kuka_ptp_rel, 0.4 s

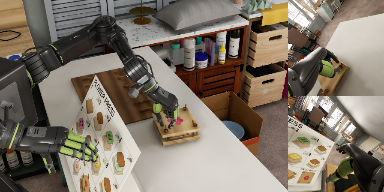R joints 139 58 -115 129 72 -43 57, 451 -118 266, 36 21 -91, 78 46 42, 96, tips 15 -12 123, 21 106 124, 4 107 125, -13 107 122, -28 105 102. L joints 117 67 -119 113 65 -63 65, 502 326 86, 0 0 -100, -98 -20 0, 5, tips 15 -33 124, 21 -61 125, 7 -44 74, -10 -40 66, -21 -39 59. Torso joints 305. Base. Camera 918 -630 870, -39 75 -54, 90 44 -4

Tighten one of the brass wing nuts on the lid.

R: PTP_REL {A1 -0.13, A2 0.03, A3 -0.06, A4 0.11, A5 -0.32, A6 0.05, A7 0.20}
L: PTP_REL {A1 -1.06, A2 2.88, A3 -1.10, A4 -3.86, A5 10.34, A6 11.58, A7 -26.73}
L: GRIP(4.4)
SET_torso({t1 1.2})
